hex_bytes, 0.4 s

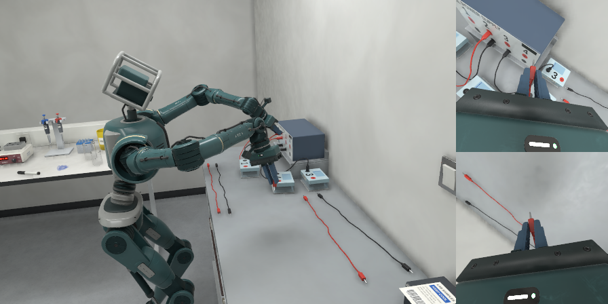R 129 568 1229, 29 94 -17, -82 34 47, 11. L 198 518 1651, 62 70 35, 51 -2 -86, 11. Base. Camera 765, -2 34 94, 100 6 0

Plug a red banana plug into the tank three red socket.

800800800800800800FFF800800800800800800FFF80E97E8B1
